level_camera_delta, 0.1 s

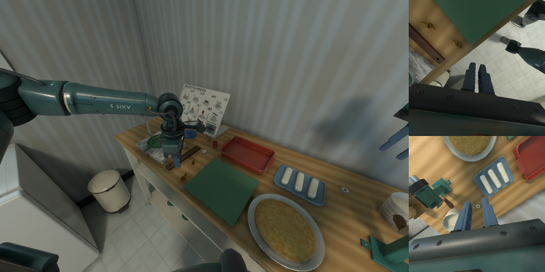R 481 224 263, -12 99 11, -49 -15 86, 22. L -93 349 345, 0 100 1, -1 1 -100, 8. Base. Head 10 34. Camera 1393, 0 56 83, 100 0 0

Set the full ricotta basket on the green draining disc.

R550520481500517504500 L500500500500500500501 B500500500
